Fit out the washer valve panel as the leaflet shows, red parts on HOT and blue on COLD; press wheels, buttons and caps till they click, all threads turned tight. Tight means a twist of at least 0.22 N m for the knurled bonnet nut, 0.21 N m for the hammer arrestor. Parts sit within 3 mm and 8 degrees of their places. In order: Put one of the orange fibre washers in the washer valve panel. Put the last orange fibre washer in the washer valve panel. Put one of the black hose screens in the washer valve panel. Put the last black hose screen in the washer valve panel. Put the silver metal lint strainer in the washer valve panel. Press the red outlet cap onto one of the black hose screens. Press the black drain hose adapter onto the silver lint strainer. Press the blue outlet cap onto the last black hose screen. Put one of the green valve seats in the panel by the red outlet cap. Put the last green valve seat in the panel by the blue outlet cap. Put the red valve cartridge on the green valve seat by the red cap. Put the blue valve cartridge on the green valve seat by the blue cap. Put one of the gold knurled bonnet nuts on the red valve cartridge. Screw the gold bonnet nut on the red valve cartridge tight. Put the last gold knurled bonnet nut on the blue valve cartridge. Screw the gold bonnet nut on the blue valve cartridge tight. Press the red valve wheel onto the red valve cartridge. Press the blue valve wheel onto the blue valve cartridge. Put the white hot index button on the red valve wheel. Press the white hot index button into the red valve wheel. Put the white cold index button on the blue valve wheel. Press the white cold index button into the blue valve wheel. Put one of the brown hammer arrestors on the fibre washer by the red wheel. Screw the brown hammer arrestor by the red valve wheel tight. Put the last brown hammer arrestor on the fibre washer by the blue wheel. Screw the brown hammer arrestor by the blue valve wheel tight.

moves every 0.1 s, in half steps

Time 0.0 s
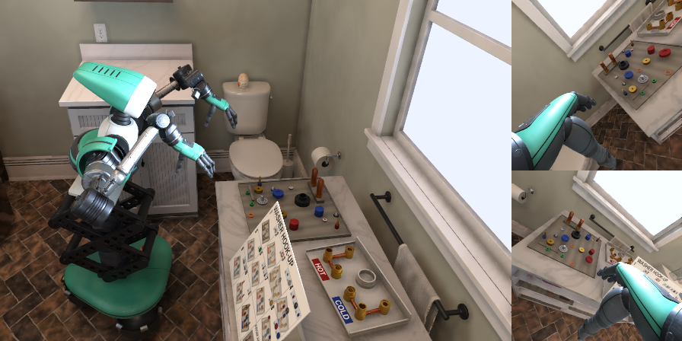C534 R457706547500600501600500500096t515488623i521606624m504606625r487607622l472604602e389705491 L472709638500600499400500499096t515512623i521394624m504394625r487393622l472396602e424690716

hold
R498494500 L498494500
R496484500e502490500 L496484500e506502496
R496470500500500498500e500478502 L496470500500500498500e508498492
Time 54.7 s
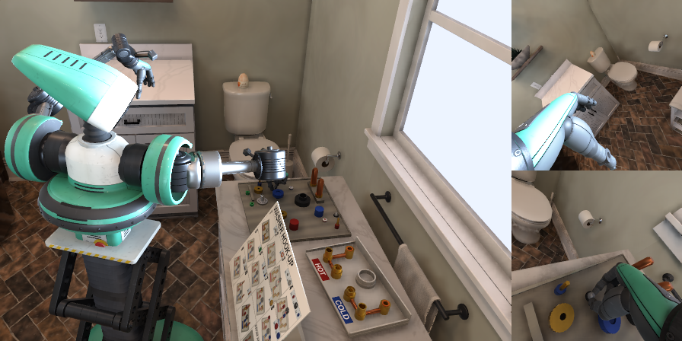C534 R532764608500600500572500569000t515536623i516558625m507544567r490541559l479540554e521676515 L403664615500600499480499402096t515512623i521394624m504394625r487393622l472396602e327661580

R518436455500520500500m500500497r500501497l500501498e521468449
R530434426500532500500e524468433
R537444406500540500500
R542458394500544502500t501510497m500501498r500501499l500501499
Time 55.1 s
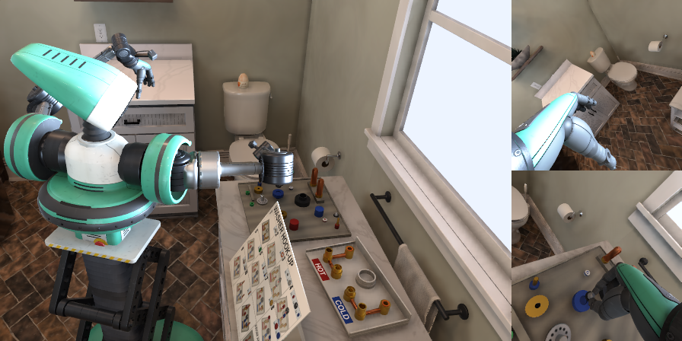C534 R538751594501600500585499552000t515536624i516558625m507544564r490541557l478541552e526670501 L402664615500600499480499402096t515512623i521394624m504394625r487393622l472396602e327661580

R544468390498546502500
R546474390498548500500
R546480388498550500500
R546486386498552500500
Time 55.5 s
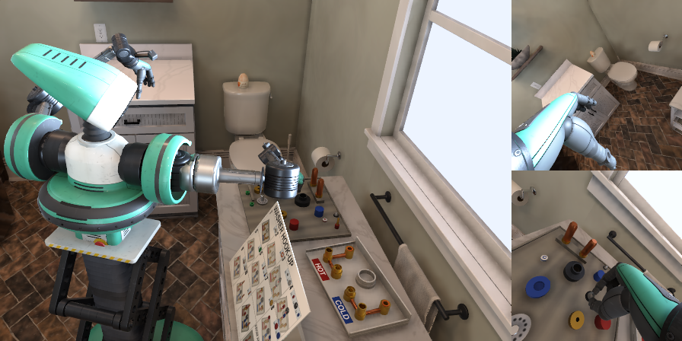C534 R548745570500600500598500519000t515536624i516558625m507545562r490542556l478542551e527668483 L403664615500600499480499402096t515512623i521394624m504394625r487393622l472396602e327661580

R546488386500554500500
R546490386500554500500
R546494384498554500500e485498437
R546494384498554500500e487500441
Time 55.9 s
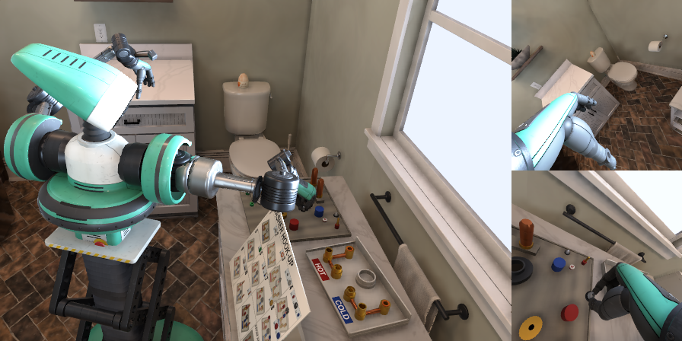C534 R558742545500600501598500479000t515536624i516558625m507545562r490542556l478542551e525667469 L403664615500600499480499402096t515512623i521394624m504394625r487393622l472396602e327661580

R546496386498552500500e485500445
R548498386498552500500e485504449
R548502386498550500500e481500453
R546506388500548500500e482498459
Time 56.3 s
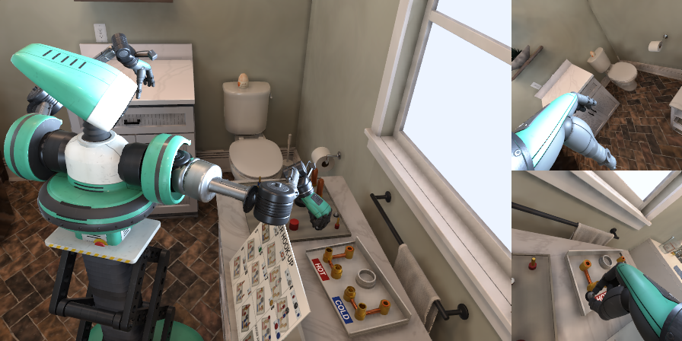C534 R568742520500600500583500444000t515536624i516558625m507545562r490542556l478542551e521668457 L403664615500600499480499402096t515512623i521394624m504394625r487393622l472396602e327661580

R548510390500544500500e482500463
R548516394500542500500e486504471
R541524408498536500500
R532528428498526500500
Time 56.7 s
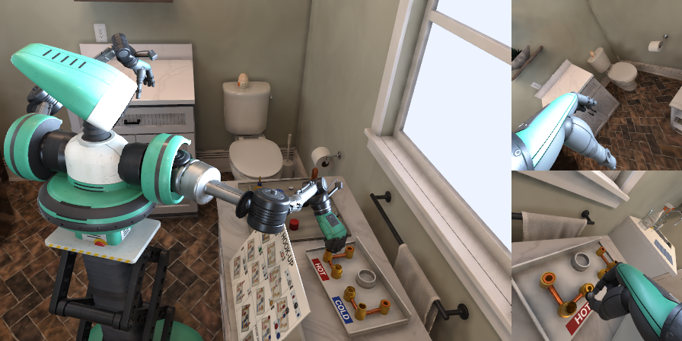C534 R578746497500600500561500421000t515536624i516558625m507545562r490542556l478542551e518668450 L403663615500600499480499402096t515512623i521394624m504394625r487393622l472396602e327661580

R523532453498514500500
R513530477
R504518492
hold
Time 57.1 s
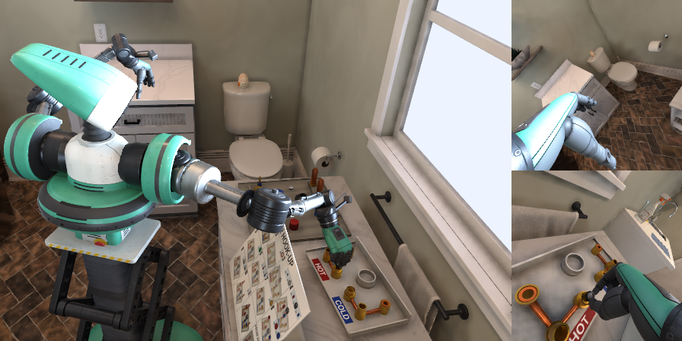C534 R581752490500600500556500417000t515536624i516558625m507545562r490542556l478542551e518668451 L403664615500600499480499402096t515512623i521394624m504394625r487393622l472396602e327661580

hold
hold
hold
R500502500
R498504500
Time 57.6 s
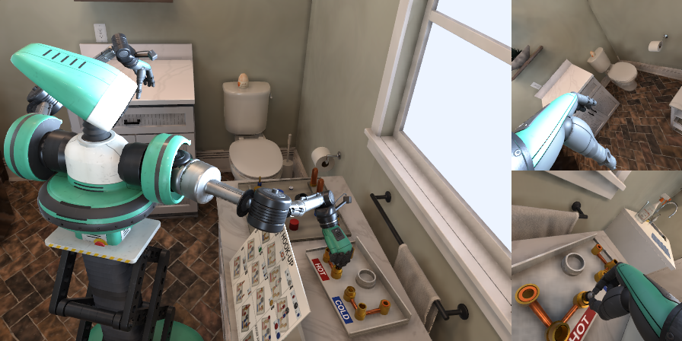C534 R581752490500600500556500417000t515536624i516558625m507545562r490542556l478542551e518668451 L403664615500600499480499402096t515512623i521394624m504394625r487393622l472396602e327661580

R498506500
R498508500
R500510500
R500512500t502508498r499501499
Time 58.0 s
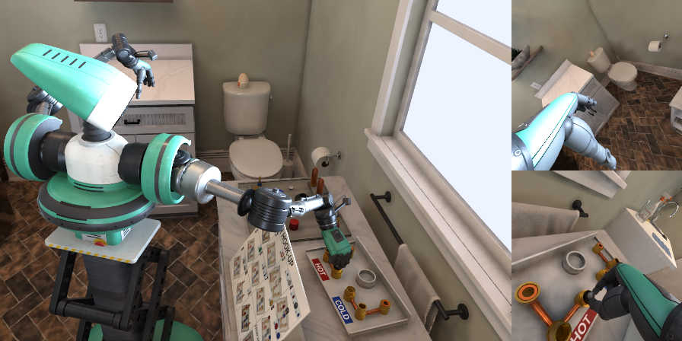C534 R581754490500600500556500417000t515536624i516558625m507545562r490542556l478542551e519668452 L403664615500600499480499402096t515512623i521394624m504394625r487393622l472396602e327661580

Rt501504499i501496499
Rt499500500i500501500r500499500
Rt500499500r501499500
Rt500498500i500502500
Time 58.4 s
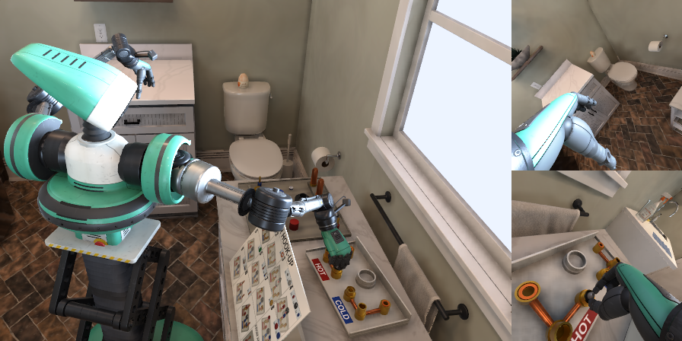C534 R581755490500600500556500417003t515535624i516560625m507545562r490542556l478542551e519668452 L403664615500600499480499402096t515512623i521394624m504394625r487393622l472396602e327661580

Rt500498500i500502500
R500500500t500498500
Rt500497500m500500502r500499502l500499501
Rt500497500i499502500m500499505r499499504l500498504
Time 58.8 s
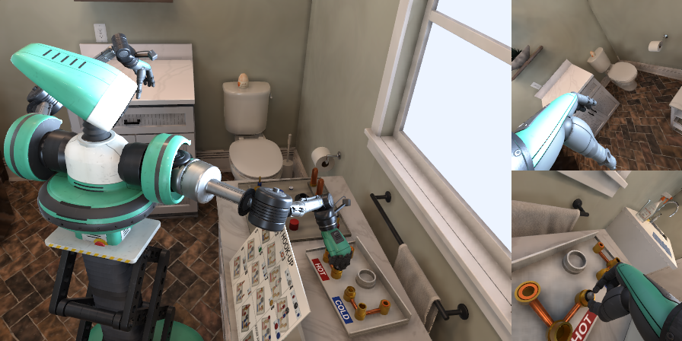C534 R581755490500600500556500417007t515532624i516562625m507545563r491541557l478541551e519668452 L403664615500600499480499402096t515512623i521394624m504394625r487393622l472396602e327661580

Rt500497500i499502500m500499508l501497504
Ri499502500m500499505r499499506l501499505
hold
Rm499500502r500500504l500500503
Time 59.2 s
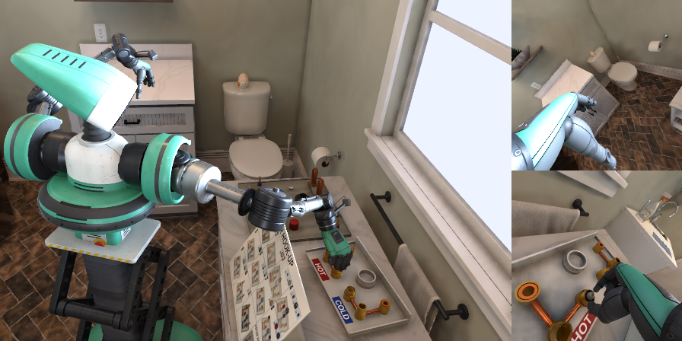C534 R581755490500600500556500417009t515530624i515564625m507544569r490540563l479540557e519668452 L403664615500600499480499402096t515512623i521394624m504394625r487393622l472396602e327661580

Rr500500502
Rm500500502r500500502l500500502
Rt500498500i500502500m500500502r500500502
R500488492500504500500t500496500i500503500m500500502
R503470482500506500500m500500502
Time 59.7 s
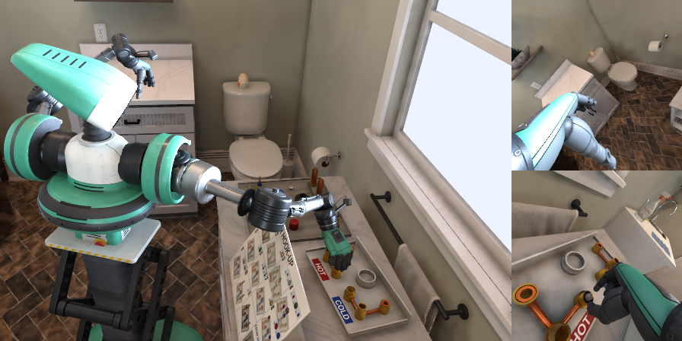C534 R581753489500600500554500416013t515527624i515567625m506543572r490540566l478540559e519668452 L403664615500600499480499402096t515512623i521394624m504394625r487393622l472396602e327661580

R506458462500514500500m500500502
R511450441500528500500
R514452421500538500500e482502471
R517458411500544500500e485504477
